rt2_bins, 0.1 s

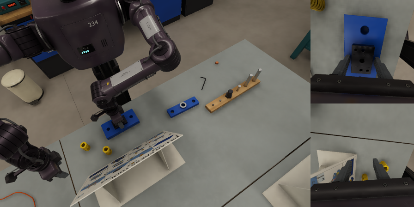R 479 -314 167, 0 0 -100, -95 -30 0, 52. L 314 -47 39, 0 0 -100, -100 -9 0, 60. Base. Camera 792 17 856, -51 16 -85, 42 90 -9

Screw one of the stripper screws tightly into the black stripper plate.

0 128 128 128 128 128 128 135 128 128 137 129 128 128 135 128 128 128
